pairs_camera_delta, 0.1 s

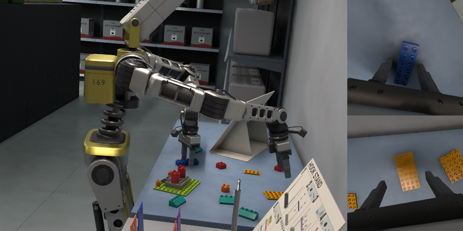R 403 198 1734, 19 95 24, 4 24 -97, 88. L 59 193 2022, -7 97 24, -43 -25 87, 55. Base. Camera 675, 7 -97 -23

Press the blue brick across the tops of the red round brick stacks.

R: position x=+0 y=+0 z=+0 | L: position x=+0 y=+0 z=+0 | base forward=+0 left=+0 turn_left=+0.0
